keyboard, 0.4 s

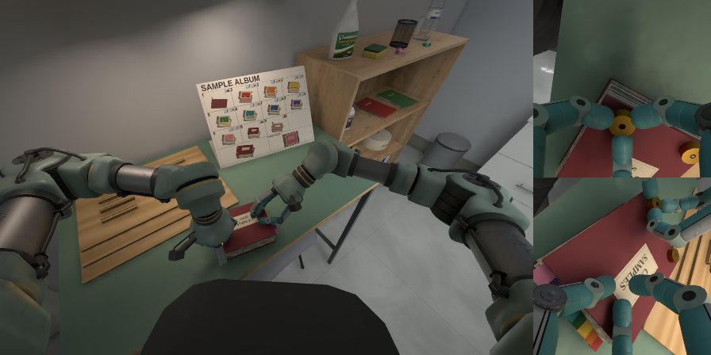R -21 496 323, -71 64 -30, -63 -39 68, 16, tips 0 -15 146, 14 8 147, -14 8 147. L -121 511 239, -1 100 0, -99 -1 12, 17, tips 0 17 131, 15 -8 131, -14 -8 131. Base. Camera 560, 0 73 69, 100 0 0

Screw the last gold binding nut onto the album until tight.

R> z7 L> f1 x15
